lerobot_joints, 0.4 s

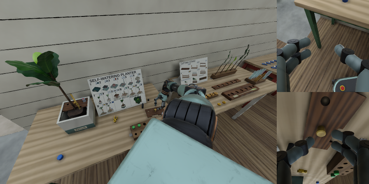R joints -14 63 48 -79 72 -31, 277 -648 865, 13 36 -92, -94 34 0, 29, tips 0 -24 145, 12 23 146, -12 22 147. L joints -57 10 137 1 -29 88, 307 242 955, 78 -6 -63, -17 -98 -11, 42, tips 0 30 146, 12 -29 147, -12 -29 146. Torso joints 833. Base. Head -56 43. Camera 97 -69 1601, 41 -60 -69, -83 -56 0
{"right_j1.pos": -14.1, "right_j2.pos": 63.2, "right_j3.pos": 48.1, "right_j4.pos": -78.9, "right_j5.pos": 72.1, "right_j6.pos": -31.3, "right_grip.pos": 23, "right_thumb_x.pos": 0.0, "right_thumb_y.pos": -23.6, "right_thumb_z.pos": 145.0, "right_index_x.pos": 11.5, "right_index_y.pos": 22.6, "right_index_z.pos": 146.3, "right_middle_x.pos": -11.5, "right_middle_y.pos": 22.5, "right_middle_z.pos": 146.8, "left_j1.pos": -56.9, "left_j2.pos": 10.4, "left_j3.pos": 137.2, "left_j4.pos": 0.8, "left_j5.pos": -29.1, "left_j6.pos": 88.3, "left_grip.pos": 33, "left_thumb_x.pos": 0.0, "left_thumb_y.pos": 29.7, "left_thumb_z.pos": 145.6, "left_index_x.pos": 11.5, "left_index_y.pos": -29.4, "left_index_z.pos": 146.7, "left_middle_x.pos": -11.5, "left_middle_y.pos": -28.9, "left_middle_z.pos": 146.4, "t1.pos": 832.6, "forward.pos": 0.0, "left.pos": 0.0, "turn_left.pos": 0.0, "pan.pos": -55.6, "tilt.pos": 43.4}

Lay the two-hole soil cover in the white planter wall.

{"right_j1.pos": -13.3, "right_j2.pos": 62.3, "right_j3.pos": 48.0, "right_j4.pos": -80.5, "right_j5.pos": 71.9, "right_j6.pos": -30.9, "right_grip.pos": 23, "right_thumb_x.pos": 0.0, "right_thumb_y.pos": -23.6, "right_thumb_z.pos": 145.0, "right_index_x.pos": 11.5, "right_index_y.pos": 23.0, "right_index_z.pos": 146.3, "right_middle_x.pos": -11.5, "right_middle_y.pos": 23.0, "right_middle_z.pos": 146.7, "left_j1.pos": -56.9, "left_j2.pos": 10.4, "left_j3.pos": 137.2, "left_j4.pos": 0.8, "left_j5.pos": -29.1, "left_j6.pos": 88.3, "left_grip.pos": 33, "left_thumb_x.pos": 0.0, "left_thumb_y.pos": 30.0, "left_thumb_z.pos": 145.7, "left_index_x.pos": 11.5, "left_index_y.pos": -29.7, "left_index_z.pos": 147.0, "left_middle_x.pos": -11.5, "left_middle_y.pos": -28.7, "left_middle_z.pos": 146.3, "t1.pos": 832.6, "forward.pos": 0.1, "left.pos": 0.0, "turn_left.pos": 0.0, "pan.pos": -55.6, "tilt.pos": 43.4}
